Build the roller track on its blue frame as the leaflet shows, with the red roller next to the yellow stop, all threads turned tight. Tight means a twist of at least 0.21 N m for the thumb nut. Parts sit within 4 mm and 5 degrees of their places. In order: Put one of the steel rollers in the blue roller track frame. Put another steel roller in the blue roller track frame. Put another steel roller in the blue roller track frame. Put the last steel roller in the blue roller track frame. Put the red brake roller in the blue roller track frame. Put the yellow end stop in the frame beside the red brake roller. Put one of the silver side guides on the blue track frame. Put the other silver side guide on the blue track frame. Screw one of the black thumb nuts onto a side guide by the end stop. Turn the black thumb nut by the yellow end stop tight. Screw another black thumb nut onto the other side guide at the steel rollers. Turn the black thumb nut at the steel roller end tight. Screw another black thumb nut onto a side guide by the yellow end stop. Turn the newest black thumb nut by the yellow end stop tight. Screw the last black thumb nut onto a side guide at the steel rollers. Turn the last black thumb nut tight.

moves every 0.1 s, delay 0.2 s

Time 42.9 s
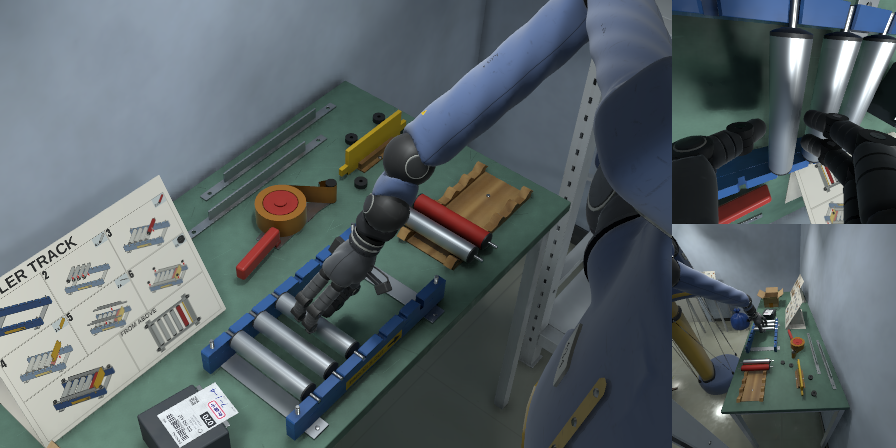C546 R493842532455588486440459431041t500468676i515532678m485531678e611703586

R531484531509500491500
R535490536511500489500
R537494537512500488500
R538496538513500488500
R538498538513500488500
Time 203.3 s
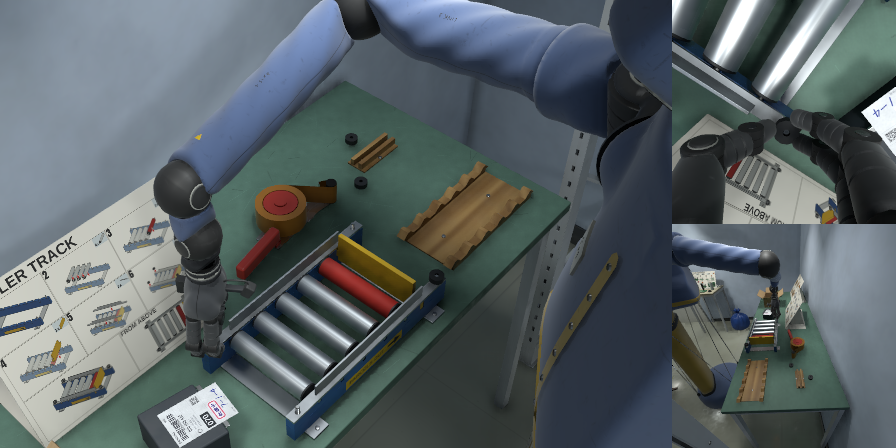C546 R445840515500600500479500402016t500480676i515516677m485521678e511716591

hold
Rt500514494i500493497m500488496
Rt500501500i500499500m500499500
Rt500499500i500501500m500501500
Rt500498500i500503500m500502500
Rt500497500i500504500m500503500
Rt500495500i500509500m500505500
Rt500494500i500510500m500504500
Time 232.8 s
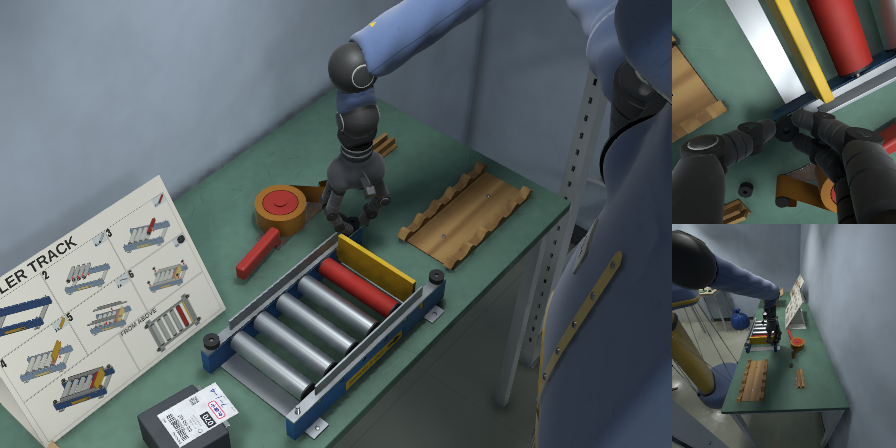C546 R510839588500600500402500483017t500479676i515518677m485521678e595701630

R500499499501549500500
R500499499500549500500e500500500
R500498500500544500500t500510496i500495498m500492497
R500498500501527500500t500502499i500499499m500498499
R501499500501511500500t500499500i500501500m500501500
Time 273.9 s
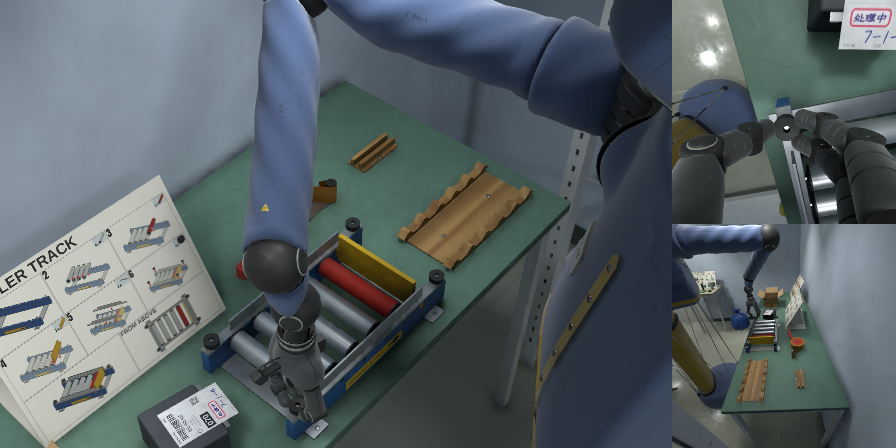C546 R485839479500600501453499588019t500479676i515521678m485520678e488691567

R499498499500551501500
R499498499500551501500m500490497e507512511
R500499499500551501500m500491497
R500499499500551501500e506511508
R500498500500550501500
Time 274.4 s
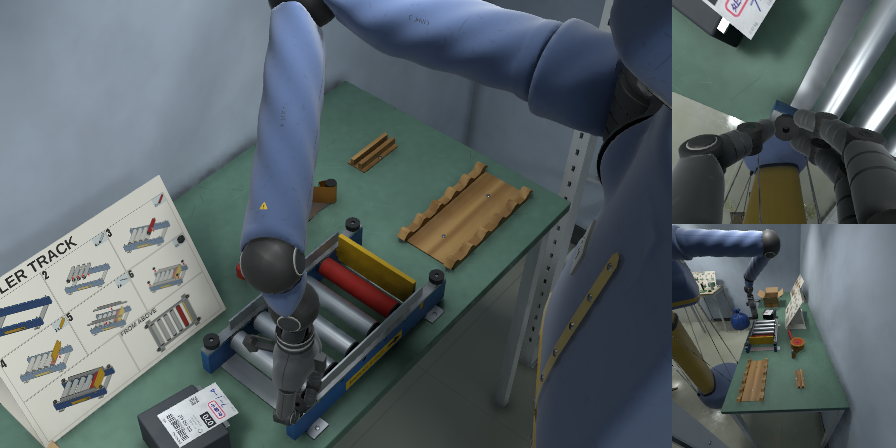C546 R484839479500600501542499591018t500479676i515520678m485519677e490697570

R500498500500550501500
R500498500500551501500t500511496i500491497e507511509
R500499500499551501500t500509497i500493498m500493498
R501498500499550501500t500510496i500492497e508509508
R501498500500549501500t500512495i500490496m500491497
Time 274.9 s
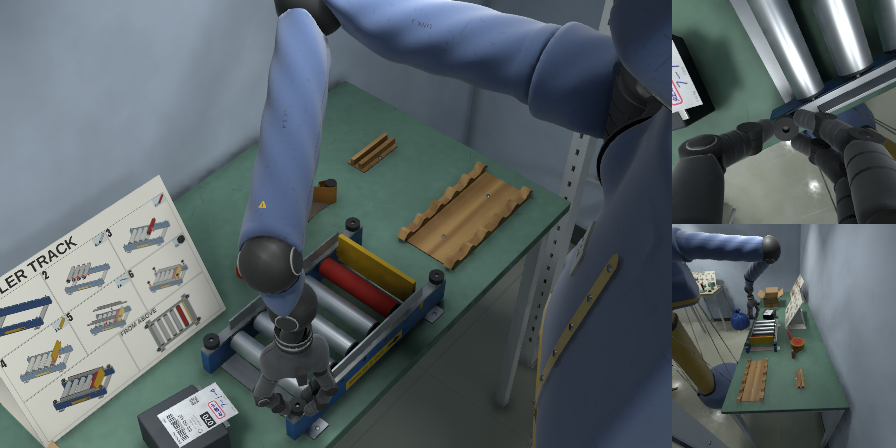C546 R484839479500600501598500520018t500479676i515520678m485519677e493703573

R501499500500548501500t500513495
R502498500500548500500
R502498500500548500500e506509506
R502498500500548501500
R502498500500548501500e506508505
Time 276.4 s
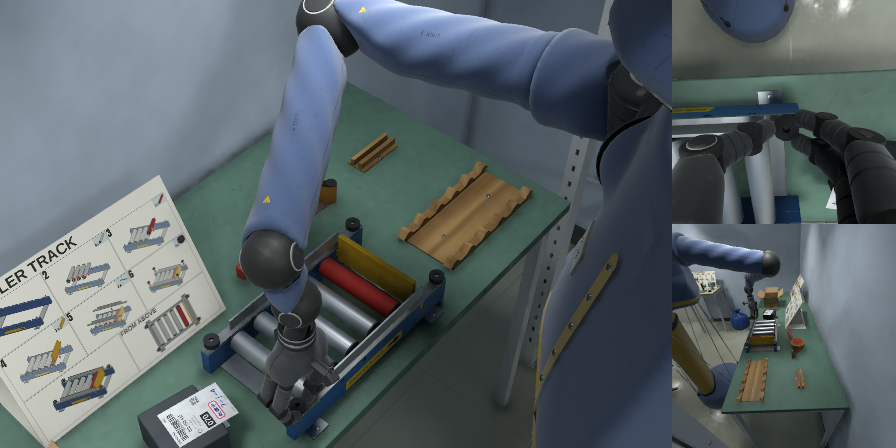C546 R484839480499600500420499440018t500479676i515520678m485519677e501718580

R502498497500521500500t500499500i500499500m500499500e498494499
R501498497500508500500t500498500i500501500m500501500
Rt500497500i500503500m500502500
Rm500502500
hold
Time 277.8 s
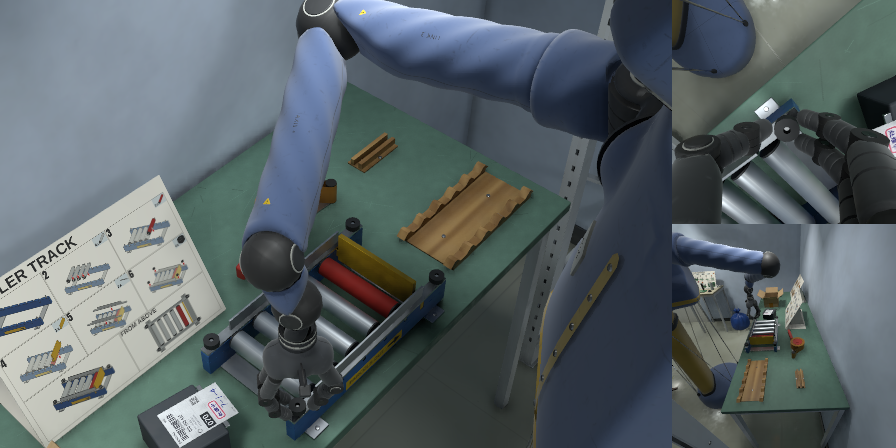C546 R485839480499600500401499488026t500475676i515524678m485523678e500719579

R500498500501452499500m500501500
R499497499501451499500
R500497499500451499500t500499500e499491501
R500497500500451500500i500501500
R500498500500452500500t500499500e499490501
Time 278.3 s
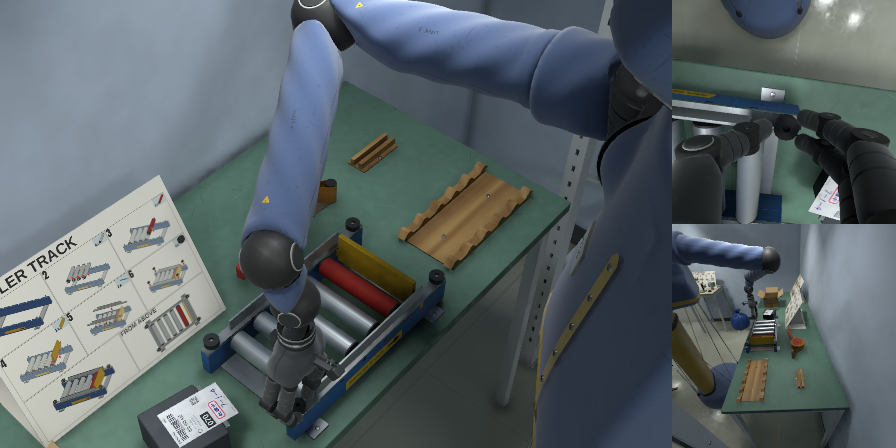C546 R484838480500600500447500415026t500475676i515524678m485524678e498714578

R500499499501452500500
R499499498501451500500m500501501
R499499498500452499500e497490498
R500498499500452499500t500499500
R500498499500451500500
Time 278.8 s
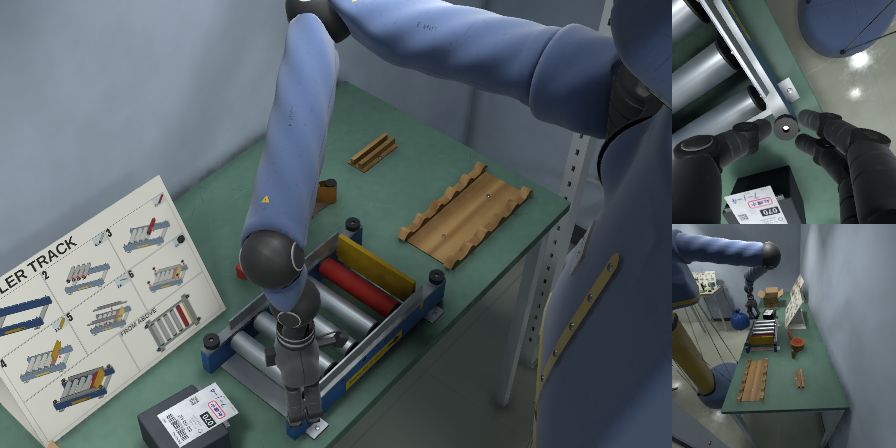C546 R484838480499600500533501406028t500474676i515525678m485525678e496709577

R500499498500451500500e497491496
R500499498501452500500
R500498497501451500500
R501499497500451499500e497490498
R501499498500452499500
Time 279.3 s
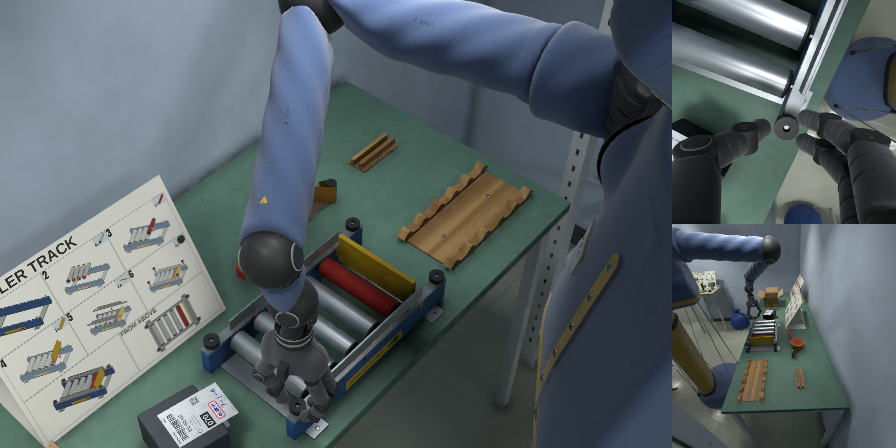C546 R483838480499600501595501467029t500473676i515525678m485525678e494703574

R501498498500452500500
R502499498500451500500e497489497
R501499498500451500500
R501499499501451500500
R502499498501451499500
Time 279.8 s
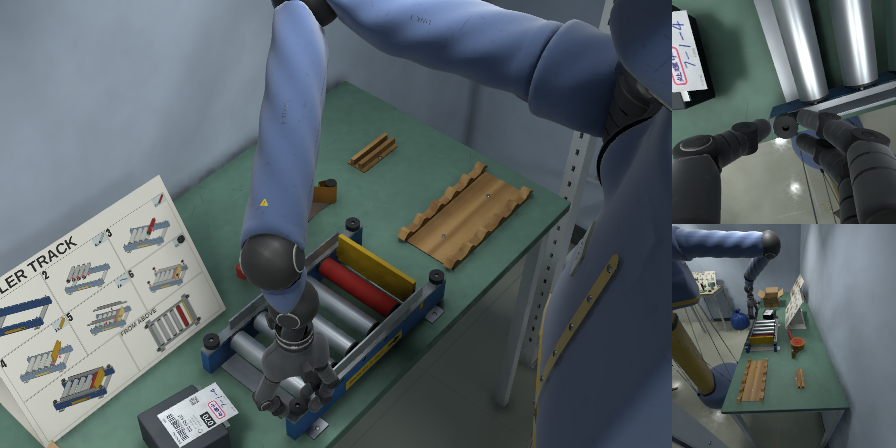C546 R484838479499600500584500554029t500473676i515524678m485525678e491698571

R502499499500452499500
R502499499500452500500e497487496
R502500500500451500500m500502500
R502500499500451499500
R502500499500452499500e497490495
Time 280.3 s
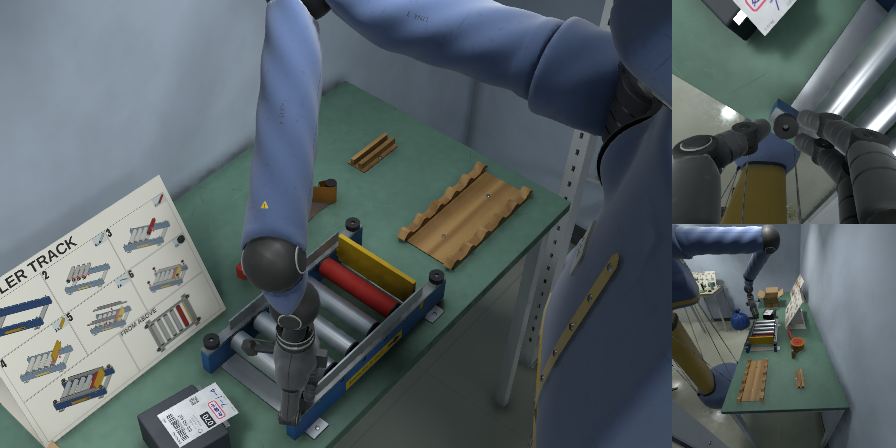C546 R484838479499600501510499599028t500473676i515524678m485524678e488692568

R502500500500452500500
R502500499500455500500t500504500i500495500m500495500
R501499499500471500500t500510500
R501499499500488500500t500506500i500495500m500495500e502506506
Rt500499500i500501500m500495500
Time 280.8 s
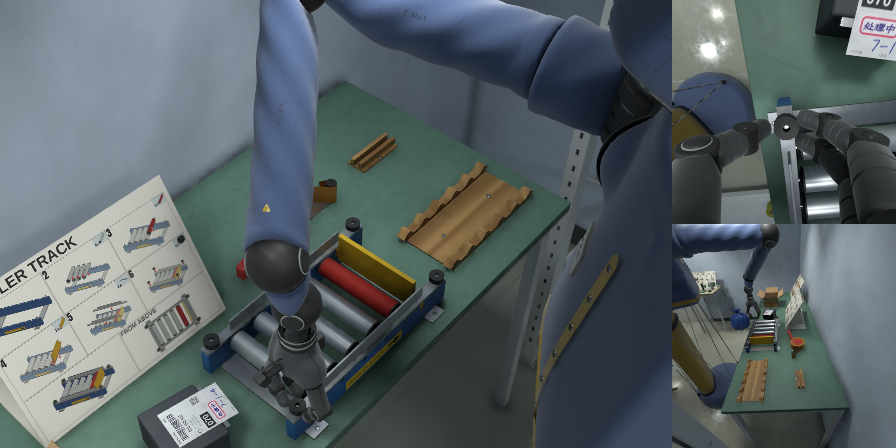C546 R485839479499600500432499574025t500475676i515523678m485523678e486687564

Rt500503499i500496499m500497499
R501499499500500500500t500509497i500492497m500494498
Rt500514495i500489496m500492497
Rt500511496i500491497m500494497
R501498499500505500500m500493497
R500498499500522500500t500511496i500491497
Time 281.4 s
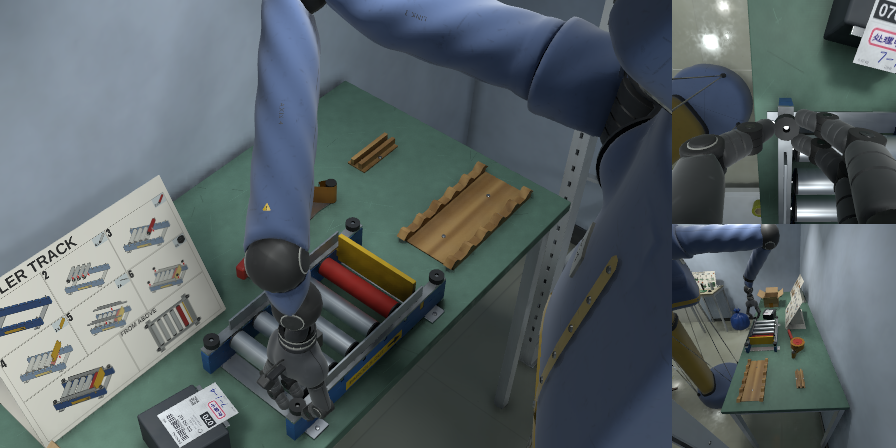C546 R485839479499600500429499570019t500479676i515521678m485520678e487688565

R500498498500539500500i500490497
R500499498500547500500t500512496m500492498
R500499499500549501500t500513495i500489496m500491497
R499498499500549501500t500514495i500488496m500490497e506511507
R499499499500548500500t500515494
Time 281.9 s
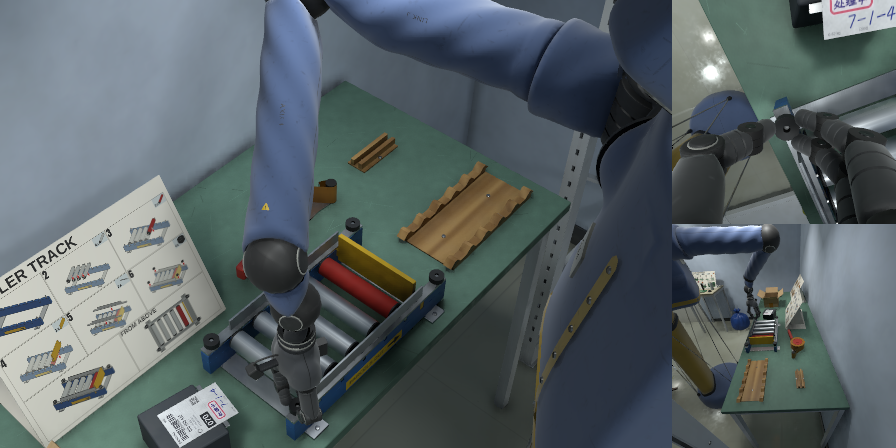C546 R485839479500600500469500595019t500479676i515521678m485520678e488692568

R499499499500549500500
R500499499500549501500e505510506
R500499500500549502500
R500498500500549501500
R500499500500549501500
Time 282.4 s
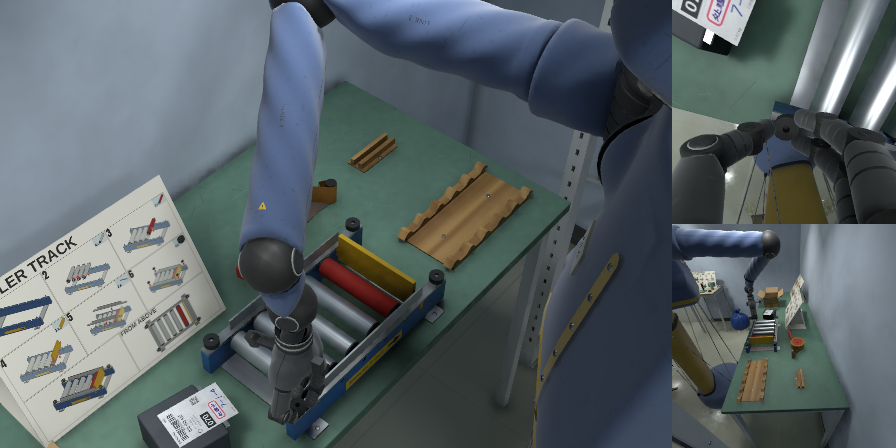C546 R484839479500600501555500583018t500479676i515521678m485519678e490698570

R500499500500548501500e507512508
R501499500500549501500
R501499501500549501500e508511510
R501499501500549501500
R502498500500549501500e507510508
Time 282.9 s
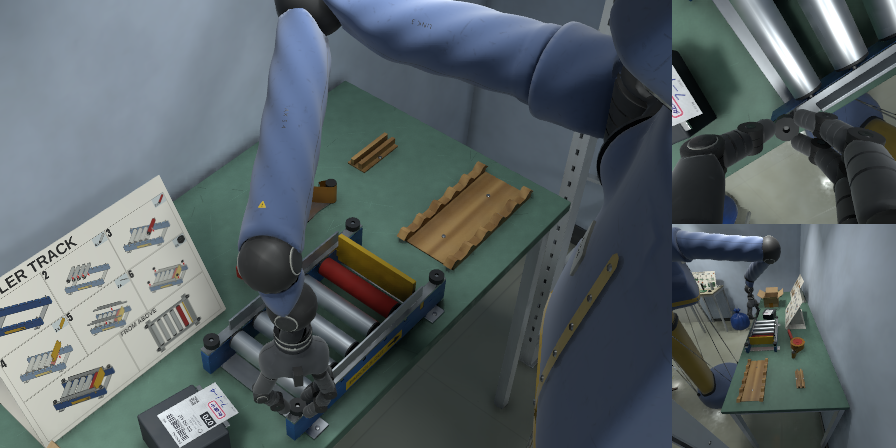C546 R483839479500600501600500509018t500479676i515520678m485519678e493704573

R502499500500549501500
R502499500500549501500e506507507
R502498500500548501500
R503499500500548500500
R503499500500549500500
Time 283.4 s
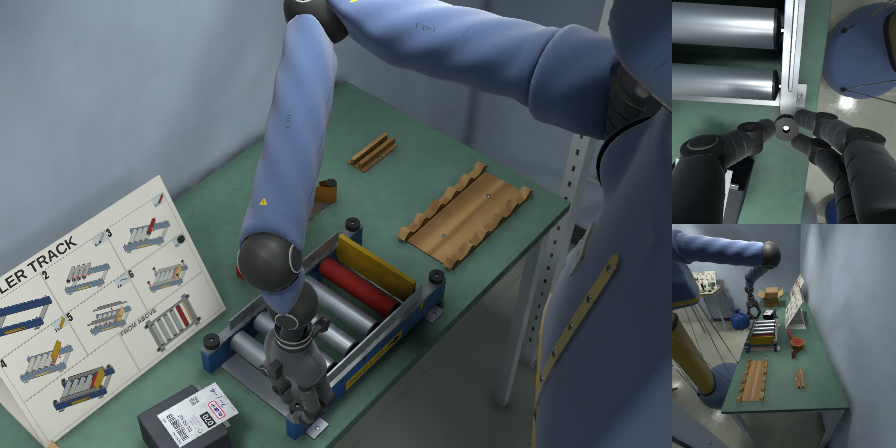C546 R483839480499600500568501427018t500479676i515520678m485519678e496709576

R503498499500549500500e505507505
R503498499500549501500
R503499498500548501500
R503498498500549500500
R503498498500549500500e504508502
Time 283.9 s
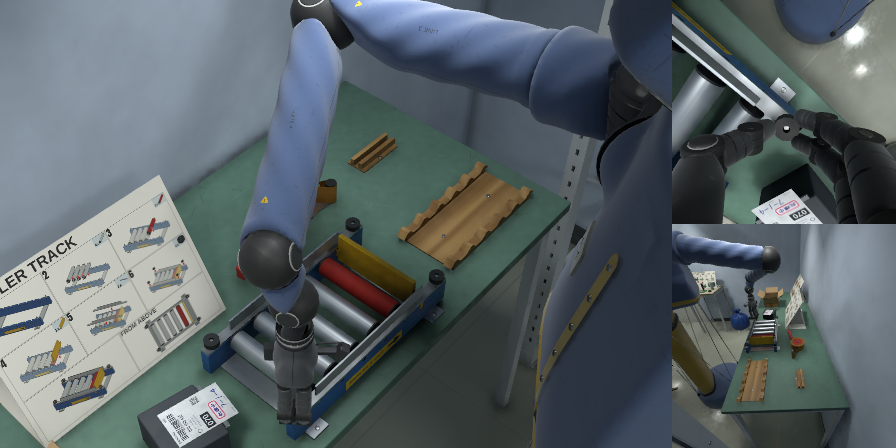C546 R484839480499600500486500401018t500479676i515520678m485520678e499714579

R503499498500548500500
R503498497500548500500
R502498497500549500500e504508502
R502498497500543501500t500509497i500493498m500493498
R502498497500526500500t500502499i500498499m500498499e499497499
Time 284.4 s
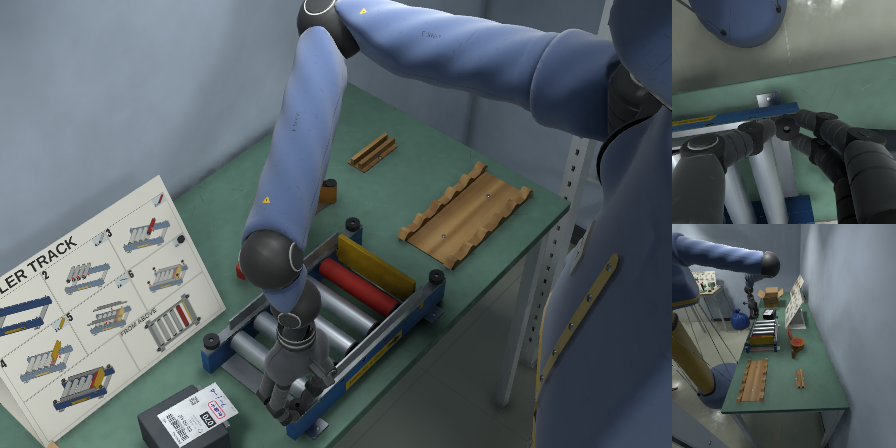C546 R485839480500600500414500449018t500480676i515521678m485520678e501719580

R501498498500511500500t500499500i500501500m500501500
Rt500497500i500502500m500502500e499494500
Rt500497500i500503500m500503500
R501499498500500500500t500497500
hold
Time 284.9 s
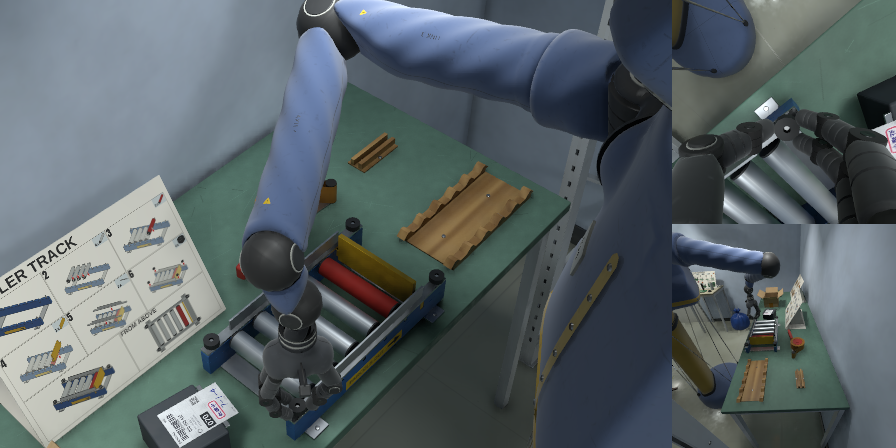C546 R485839480499600500400499490022t500478676i515523678m485522678e500719579

hold
R500498500500480500500
R500497500501460500500e498491501
R500497500501452500500m500501500
R500497500501451499500t500499500
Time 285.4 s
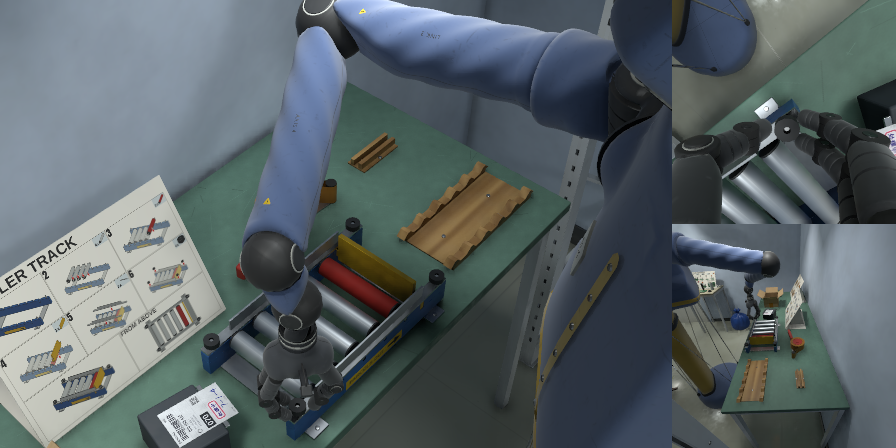C546 R485839480499600500402499480027t500475676i515525678m485524678e500718579

R500497500500451499500e499489501
R500497499500451499500
R500498499500452500500
R499498499500452500500e498491499
R500498499501451500500
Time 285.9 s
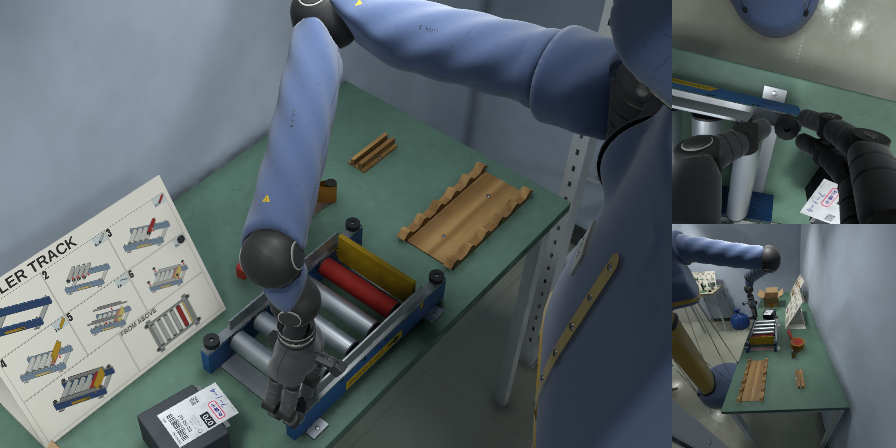C546 R485838480500600500455500411028t500474676i515525678m485525678e498712578

R500498499501451499500
R499499499500452499500e498490499
R499499499500452500500
R500499498500451500500
R501499498501452500500e496490497
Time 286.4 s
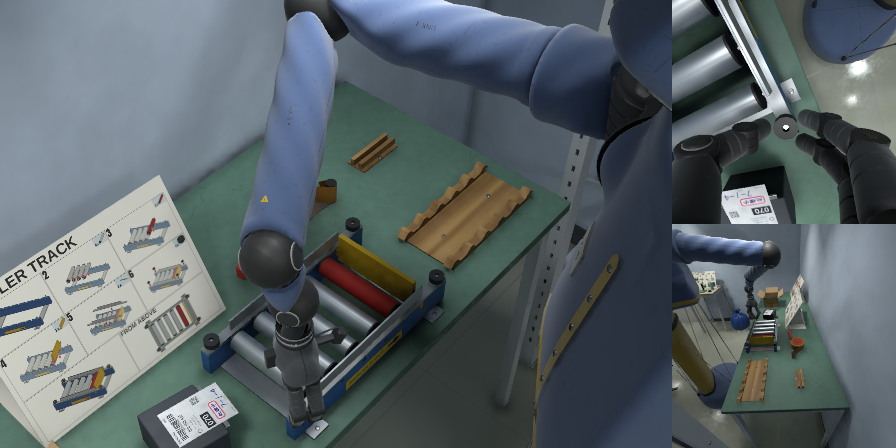C546 R484838480500600500542500409028t500474676i515525678m485525678e496707576

R500498498501451500500
R500498497500451499500
R501499498500452499500e497489497
R501499498500452500500
R501498498500451500500
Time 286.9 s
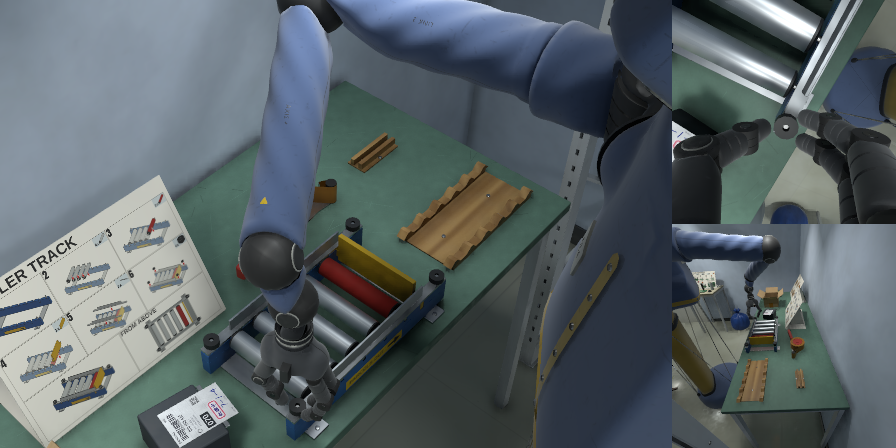C546 R484838480499600501597501477028t500474676i515525678m485525678e493702574

R502499498500451499500
R501499498501452500500e495488495
R501499499501452500500i500501500
R501498498500451500500
R502500499500451499500e497490497
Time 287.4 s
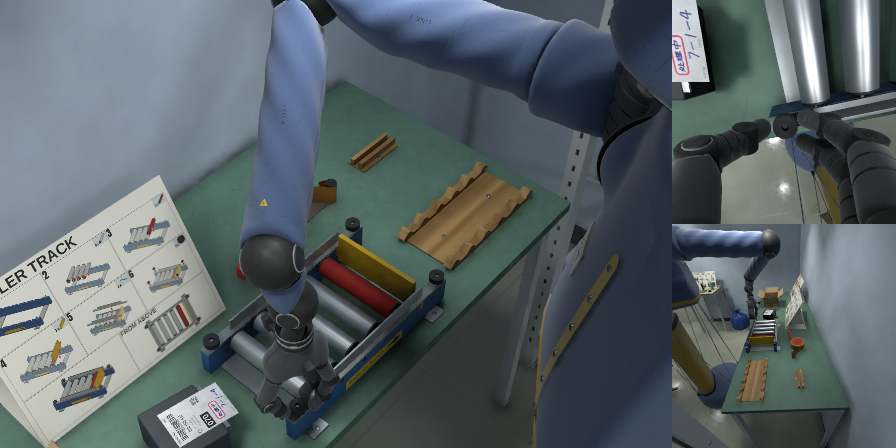C546 R484838479499600501579500561028t500474676i515524678m485525678e490696570

R502499499500451499500
R502500499500451499500
R502500499500452500500m500503500e497491496
R502500499500451500500
R502500500500451500500e496488493
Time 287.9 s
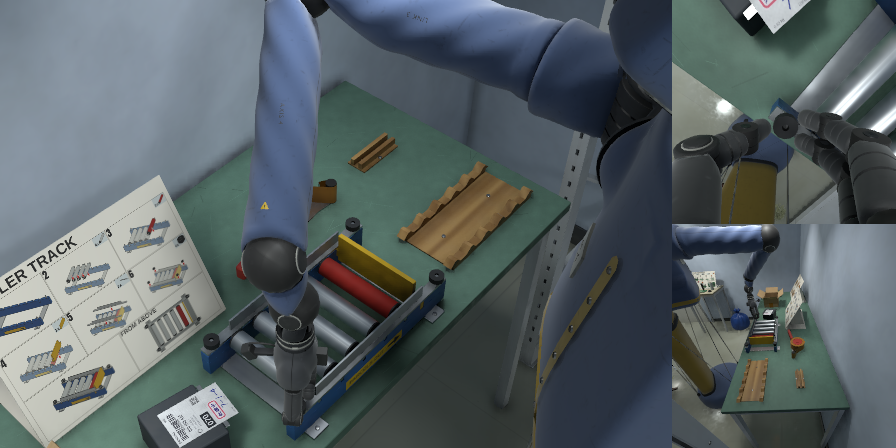C546 R484838479500600501501499600028t500474676i515525678m485524678e488690567

R502501500500456499500t500505500i500495500m500495500
R501499499500472500500m500490500e500501502
R501499499500488500500t500505500i500495500m500495500e504507507
Rt500499500i500499500m500499500
Rt500505498i500495498m500498498
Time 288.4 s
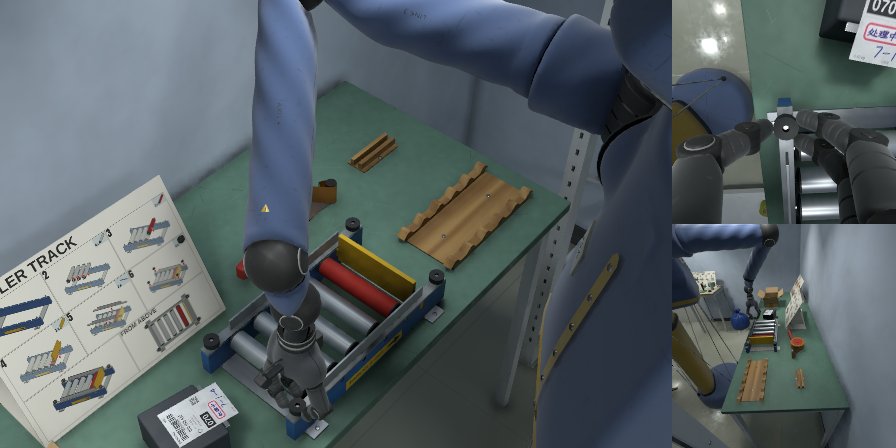C546 R485839479499600500431499572022t500477677i515522678m485521678e486686563

R501499499500500500500t500511496i500491497m500493497
Rt500513495i500490497m500492497
Rt500510497i500492498m500494499
R501498499500505500500
R501498498500522500500i500492497m500494498
R500499498500539500500t500511496i500491497
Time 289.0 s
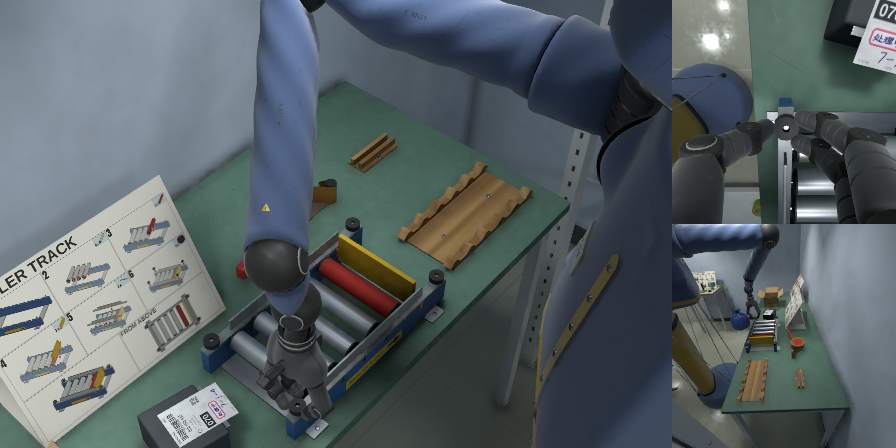C546 R485839479499600500429499570019t500478676i515521678m485519677e486687564

R500499498500547500500m500492497
R500498498500548501500t500513495i500490496m500491497
R500499499500549501500i500489496e506512509
R500499499500549501500t500514495
R500498499500549500500
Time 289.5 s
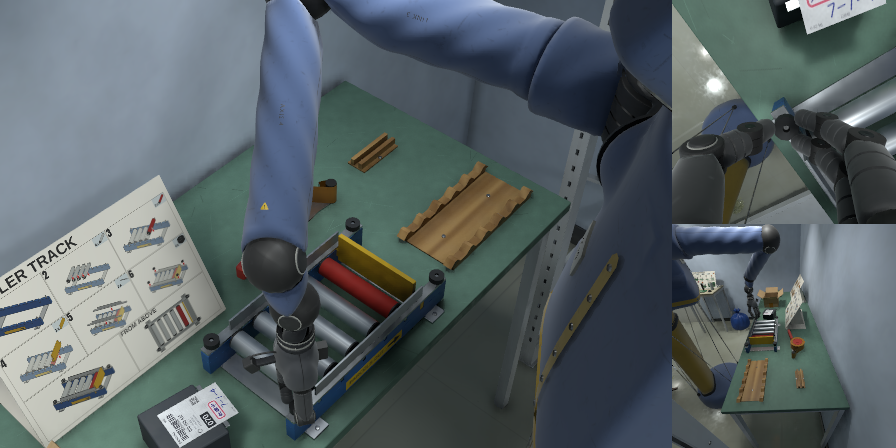C546 R484839479499600500486500599019t500479676i515521678m485519678e488693568

R500499499500549500500e506513506
R500500500500549501500
R500498500500549501500e507511508
R501498500500548501500
R501499500500549501500
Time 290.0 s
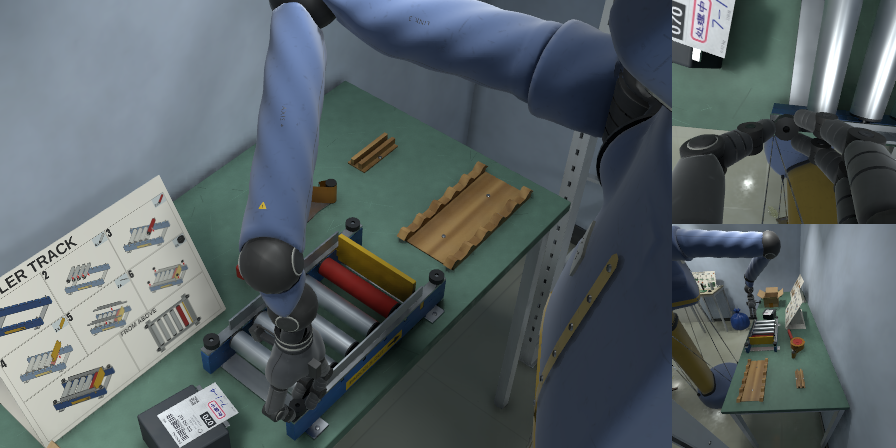C546 R484839479500600500569500572018t500479676i515520678m485519678e491699571

R501500500500549501500e507512509
R501499500500549501500
R501499500500548501500e506509507
R501499500500548500500
R502499500500549500500
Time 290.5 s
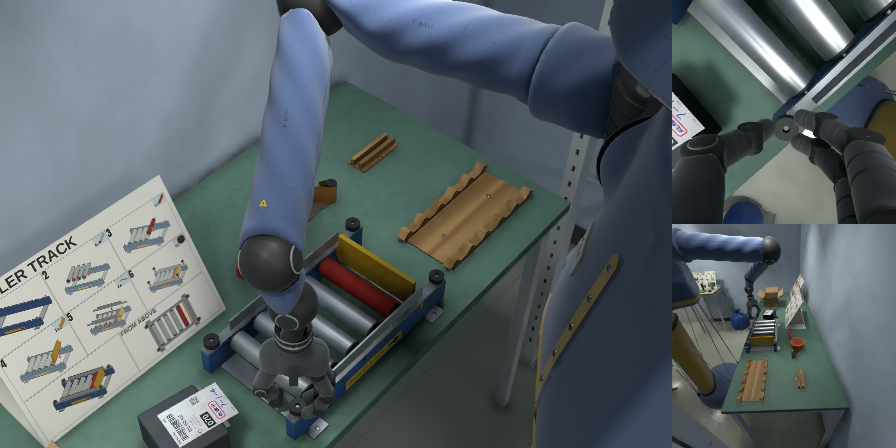C546 R483839479499600500600501490018t500479676i515520677m485519678e494704574

R502499500500549501500e507510508
R502499500500548501500
R502499500500549500500
R502499499500549500500e505509504
R502499499500549501500
